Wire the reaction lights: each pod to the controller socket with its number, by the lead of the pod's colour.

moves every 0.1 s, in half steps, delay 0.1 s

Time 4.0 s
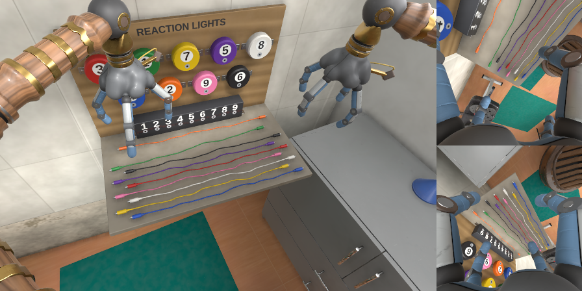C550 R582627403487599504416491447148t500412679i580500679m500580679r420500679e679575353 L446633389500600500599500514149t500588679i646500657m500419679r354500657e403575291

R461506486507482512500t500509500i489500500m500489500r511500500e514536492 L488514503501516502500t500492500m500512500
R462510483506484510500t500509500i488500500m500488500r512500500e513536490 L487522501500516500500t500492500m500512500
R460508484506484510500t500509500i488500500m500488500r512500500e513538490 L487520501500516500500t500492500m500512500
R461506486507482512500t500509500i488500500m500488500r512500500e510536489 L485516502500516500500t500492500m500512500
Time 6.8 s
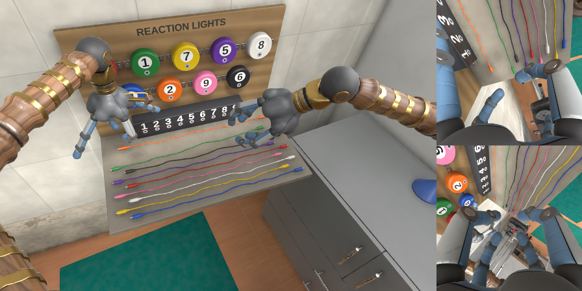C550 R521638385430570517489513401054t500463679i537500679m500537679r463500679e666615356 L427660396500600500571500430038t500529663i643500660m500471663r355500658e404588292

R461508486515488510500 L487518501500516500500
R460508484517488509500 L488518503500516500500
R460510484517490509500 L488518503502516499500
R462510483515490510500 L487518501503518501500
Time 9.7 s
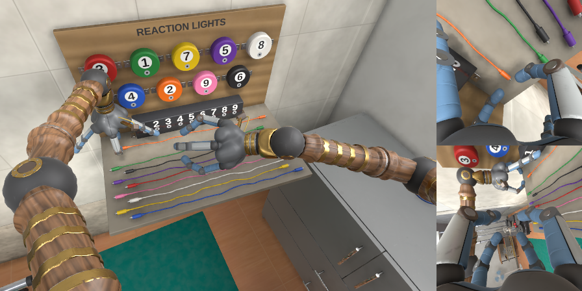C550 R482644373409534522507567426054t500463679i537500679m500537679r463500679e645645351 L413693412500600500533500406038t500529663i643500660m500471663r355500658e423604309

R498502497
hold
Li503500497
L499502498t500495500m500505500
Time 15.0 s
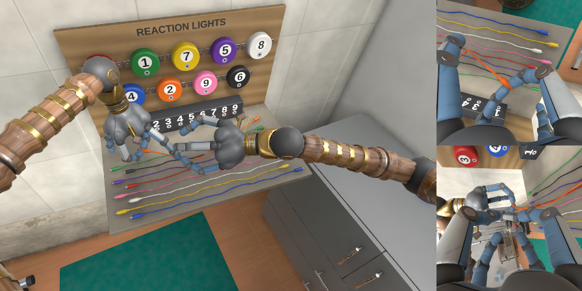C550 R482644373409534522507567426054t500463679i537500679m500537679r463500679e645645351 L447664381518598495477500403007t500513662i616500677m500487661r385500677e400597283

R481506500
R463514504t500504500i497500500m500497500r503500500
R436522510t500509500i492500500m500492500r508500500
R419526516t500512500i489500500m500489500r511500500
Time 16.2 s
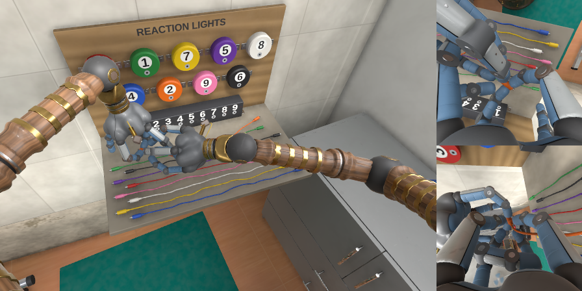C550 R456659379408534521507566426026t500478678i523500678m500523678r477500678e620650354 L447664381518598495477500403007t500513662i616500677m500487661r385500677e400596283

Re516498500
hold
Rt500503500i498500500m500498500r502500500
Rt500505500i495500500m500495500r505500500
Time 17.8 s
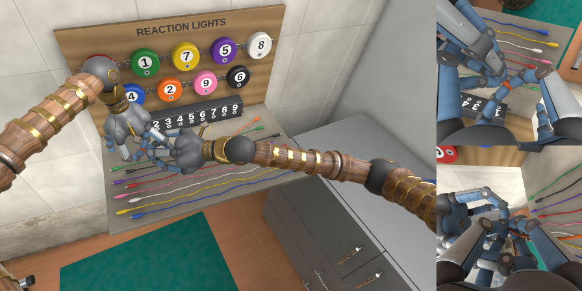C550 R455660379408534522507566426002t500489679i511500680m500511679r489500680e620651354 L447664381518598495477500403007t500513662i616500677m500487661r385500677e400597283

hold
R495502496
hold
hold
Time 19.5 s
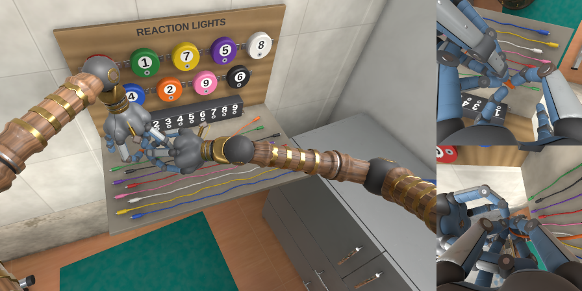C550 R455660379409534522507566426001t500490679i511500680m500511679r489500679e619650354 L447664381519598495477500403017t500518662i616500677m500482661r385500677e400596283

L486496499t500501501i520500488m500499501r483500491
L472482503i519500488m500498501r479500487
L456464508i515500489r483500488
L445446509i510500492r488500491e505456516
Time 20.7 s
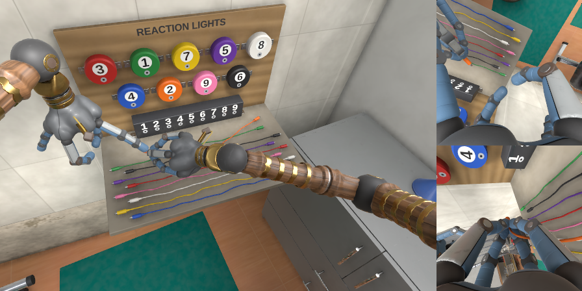C550 R455667384418541539495564423001t500490679i511500680m500511679r489500679e613660346 L418645363509600499498499400020t500519663i646500657m500480663r354500657e389584263

R502538522501538497500 L451502410500476512500
R502538522503538498500 L459502427501480509500
R502538522505540501500 L472502449499486505500
R502538522508538505500 L486504473
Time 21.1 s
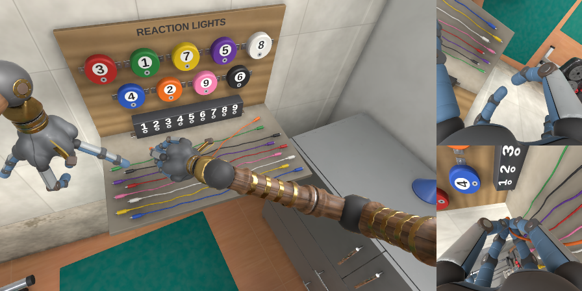C550 R456674389430543557479564426001t500490679i511500680m500511679r489500679e603670335 L409645348501600501513501401020t500519663i646500657m500480663r354500657e384583244

R503538524509538507500 L492502491498498501500
R500540528509536507500
R493540532509534507500 L499502498
R484540547508530505500
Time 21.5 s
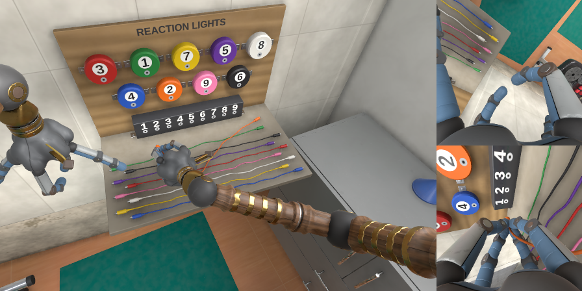C550 R458682397449536578455566440001t500490679i511500680m500511679r489500679e594676325 L407645345500600500516500401020t500519663i646500657m500480663r354500657e383583241

R474540562505528501500
R472536570503524501500
R471530568500518500500
R476522558500512500500
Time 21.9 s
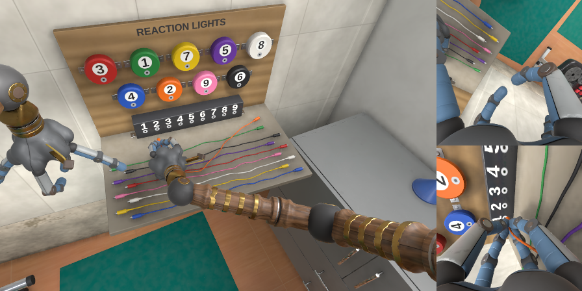C550 R453690411464533587444567452001t500490679i511500680m500511679r489500679e580671328 L407646345500600500516500401020t500519663i646500657m500480663r354500657e383583242

R482510543502506499500
R488504526
R493502511500500500500
R497500502
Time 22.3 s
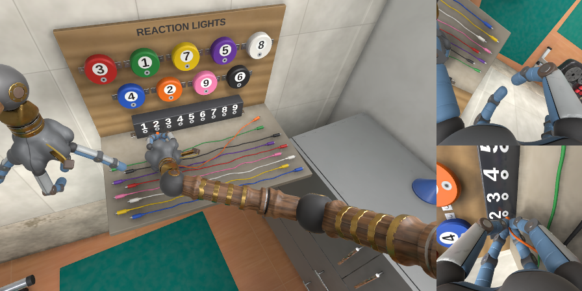C550 R450692420468532589442568455001t500490679i511500680m500511679r489500679e572665332 L407646345500600500516500401020t500519663i646500657m500480663r354500657e383583241

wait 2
R499502498
hold
R499502498
R498502501
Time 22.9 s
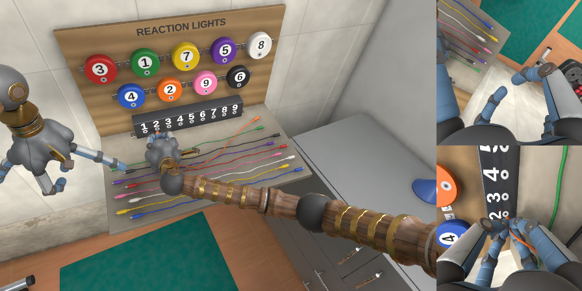C550 R450692420468532589442567454001t500490679i511500680m500511679r489500679e571665332 L407646345500600500516500401020t500519663i646500657m500480663r354500657e383583241

R499500505500502500500
R497500511
R498502513
R497502511
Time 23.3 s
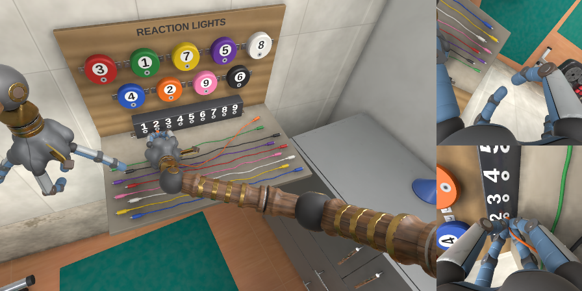C550 R450692422469533589441567455001t500490679i511500680m500511679r489500679e571664333 L407646345500600500516500401020t500519663i646500657m500480663r354500657e383583241

R496502509
R496504505
R498508504
R499512505
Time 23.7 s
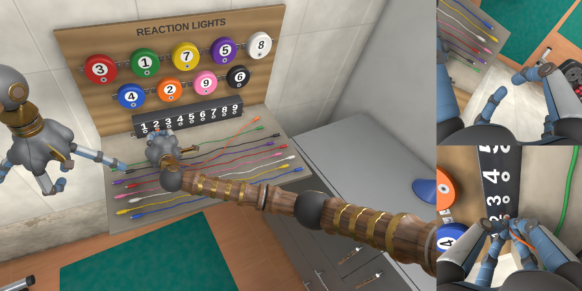C550 R450693424469533589441567455001t500490679i511500680m500511679r489500679e570663333 L407646345500600500516500401020t500519663i646500657m500480663r354500657e383583241

R499510505
R498508504
hold
R499504505
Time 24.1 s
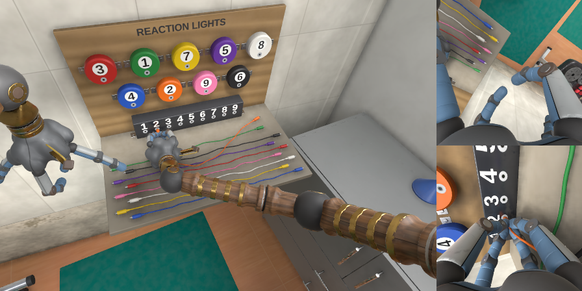C550 R449694424468532589441567455001t500490679i511500680m500511679r489501679e570663333 L407645345500600500516500401020t500519663i646500657m500480663r354500657e383583242

hold
hold
R498502508
R497502514
R497504518
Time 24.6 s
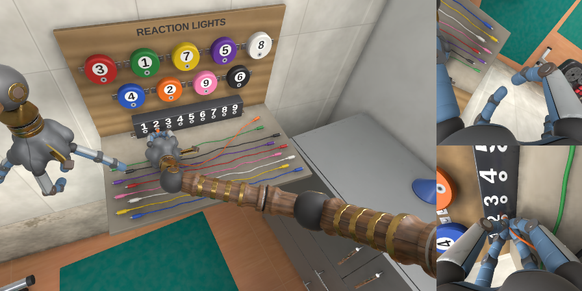C550 R449694424468532589441567455001t500490679i511501680m500511679r489501679e570663333 L407646345500600500516500401020t500519663i646500657m500480663r354500657e383583242

R496504521
R498502520498502501500
R498502520
hold
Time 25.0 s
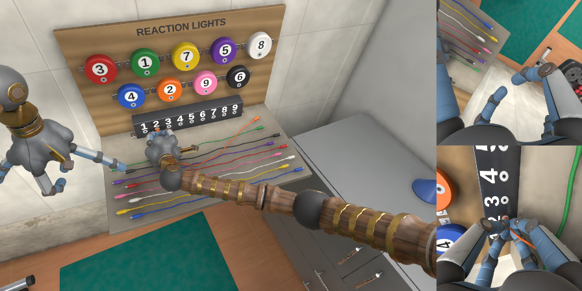C550 R449694426468532589441567455001t500491678i511501680m501512679r490501679e569662334 L407645344500600500516500401020t500519663i646500657m500480663r354500657e383583242

hold
R498504508t500508496m499486492
R499504505t500502498i493499495m499493495r506498496
R498502501t500492500i505499498m499504498r494498499
R499502498t500486501i512499499m499511499r487499500
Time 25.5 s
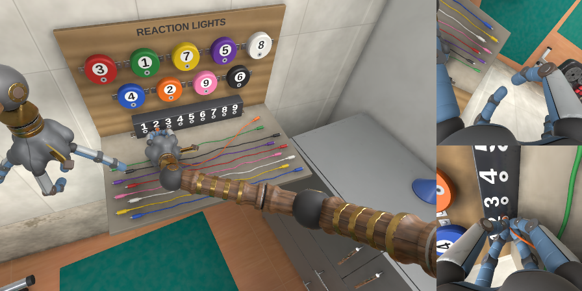C550 R449694426468533589441567455002t500490679i511501680m501512679r490501679e569662334 L407646345500600500516500401020t500519663i646500657m500480663r354500657e383583242

Rt500486501i513499500m499512500r486499501
R499498494t500492500i510500501r487499501 L500500496
R502494487t500498500i504500501m500504501r495499501 Le501486513
R503492482t500498500i502500500m500503500r497500500
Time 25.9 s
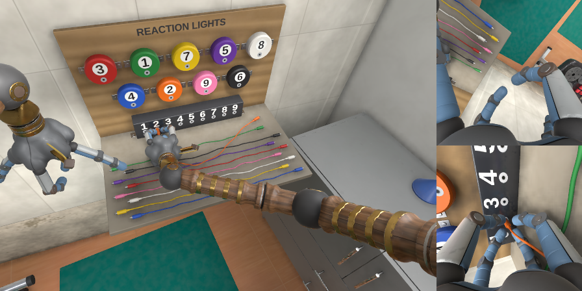C550 R449694426469533589441567455025t500477679i522500678m500521678r478500678e569662334 L407646345500600500516500401020t500519663i646500657m500480663r354500657e383583242

R507486473500498500500t500493500i507500500m500508500r494500500
R511478463t500488500i513500500m500513500r488500500 L497504499
R517468450500494500500t500489500e551526493 L499512510500498500500
R520460437500488500500 L503522524500496500500
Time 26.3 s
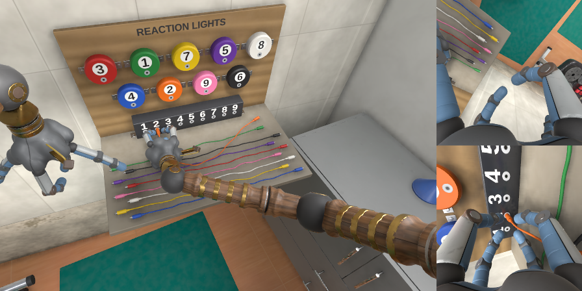C550 R451691420468533589441566454041t500469679i530500679m500530678r470500678e573665332 L407646345500600500516500401020t500519663i646500657m500480663r354500657e383582241

R526452431500486500500t500498500 L504540546500494500500
R528448425502484499500 L507554566502490499500
R526448431503480501500 L507564578502488499500e524526591
R526454438505478504500 L506568580501488502500e528524590
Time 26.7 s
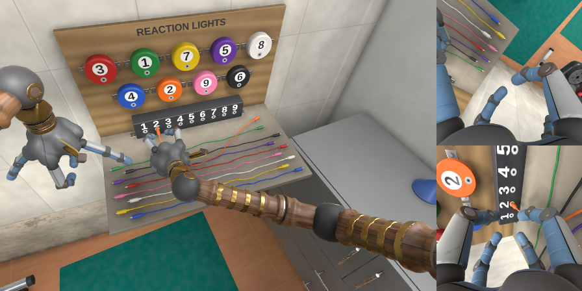C550 R456680405459533585447566448054t500463679i537500679m500537679r463500679e585672328 L408653355501600500521500402020t500519663i646500657m500480663r354500657e385587251

R529460450508474509500 L507568582501488502500e534528592
R528464460512472512500 L509568581503488501500e537528590
R527466468514472512500e579540437 L509566581503488501500e543528591
R527468470515472514500e569542420 L508566579503488501500e549528590
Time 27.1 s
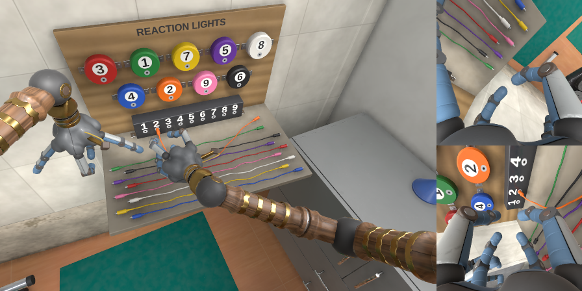C550 R462672395444528578453566442054t500463679i537500679m500537679r463500679e600679320 L410666371501600499529499404020t500519663i646500657m500480663r354500657e392593269

R526470473516474516500e558538414 L507564566504490502500
R522472475519476517500e550530424 L505560551504492502500
R521468473517478513500e555512463 L501558532
R524466474510478506500e572490515 L499562517501498502500
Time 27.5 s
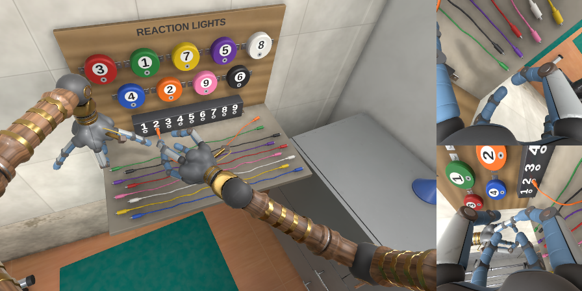C550 R468663388426511566458569441054t500463679i537500679m500537679r463500679e610687304 L412681388501600499537499407020t500519663i646500657m500480663r354500657e400600284

R525466476502478496500e586466565 L499552505
R525468476495476484500e590444600 L500536500
R527468475491474477500e587428616 L498518497
R526466473488472477500e580418615
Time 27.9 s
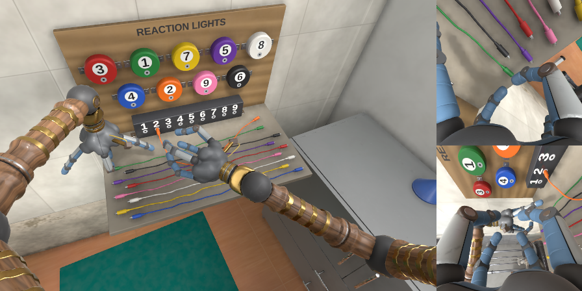C550 R473655382416510554469572437054t500463679i537500679m500537679r463500679e623682313 L412692391500600499538499408020t500519663i646500657m500480663r354500657e404605287

R525466471488470477500e574412609
R523464472489470478500e569406601
R521470476490472483500e565408585 L499502498
R516476479492476486500e561412571
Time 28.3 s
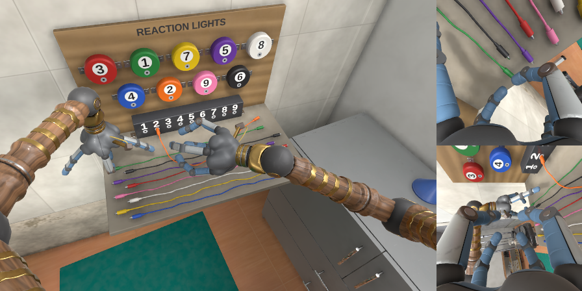C550 R480648376410527534494569428054t500463679i537500679m500537679r463500679e636666334 L412693390500600500538500408020t500519663i646500657m500480663r354500657e404606287

R511484487495484491500
hold
R498500497
hold
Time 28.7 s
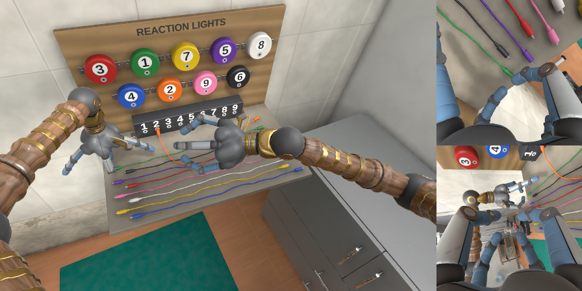C550 R482644373409534523506566425054t500463679i537500679m500537679r463500679e641654344 L412693391500600500538500408020t500519663i646500657m500480663r354500657e404606287

hold
hold
L498508497
L498518497
L497532495
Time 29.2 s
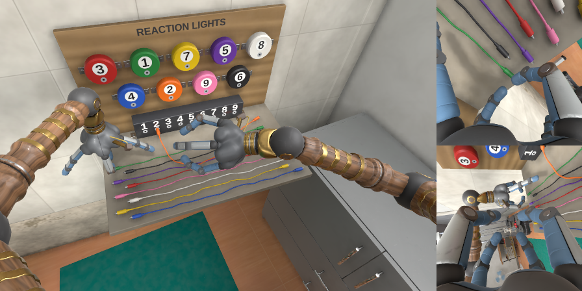C550 R482644373409534522506566425054t500463679i537500679m500537679r463500679e641654345 L412693390500600500538500408020t500519663i646500657m500480663r354500657e404606287

L497542495502498499500
L498542497
L498534497
L499520498
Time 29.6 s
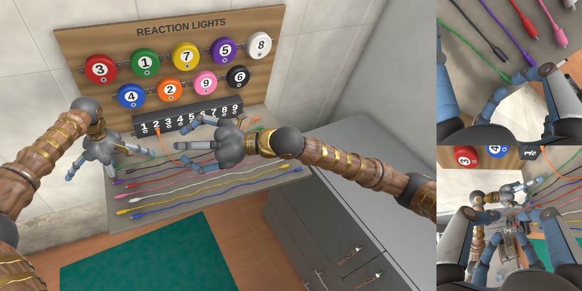C550 R482644373409534522506566425054t500463679i537500679m500537679r463500679e641654345 L412701390501600500539500408020t500519663i646500657m500480663r354500657e405611286

L498510497
hold
Lt500501500
hold
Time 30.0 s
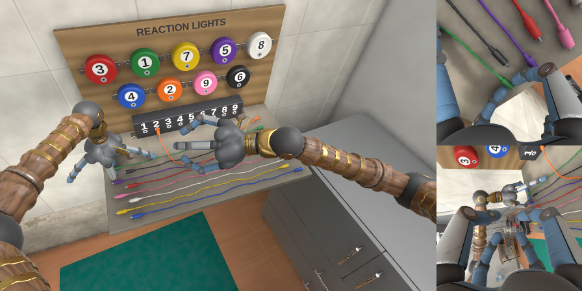C550 R482644373409534522506566425054t500463679i537500679m500537679r463500679e641654345 L412704390500600500539500408020t500519662i646500657m500480662r354500657e406612287

Lm501500501
Lt500498501m501502501
Lt500496501m500504501
L499504498m500505500
Lt500495500m500505500
Lt500495500m500505500
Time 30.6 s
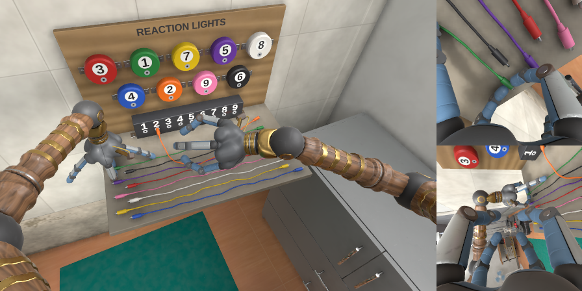C550 R482644373409534522506566425054t500463679i537500679m500537679r463500679e641654345 L412704390500600501539500408012t500515663i646500657m500484663r354500657e406612286

Lt500500499m500501500
Lt500498497i498500502m500505496r502500502
Lt500495496i494500505m500509493r505500505
Lt500493495i492500506m500511492r508500506
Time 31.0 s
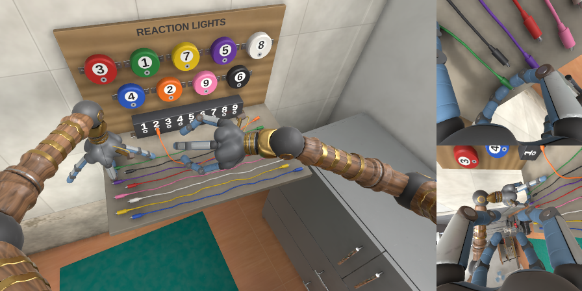C550 R482644373409534522506566425054t500463679i537500679m500537679r463500679e641654345 L412704390500600501539500408009t500514662i646500658m500486663r355500658e406612287

L498498497i492500506r508500506
L498492497i492500506r508500506
L498478497i492500506r508500505e501478513
L499462498i492500506r508500505e498470513
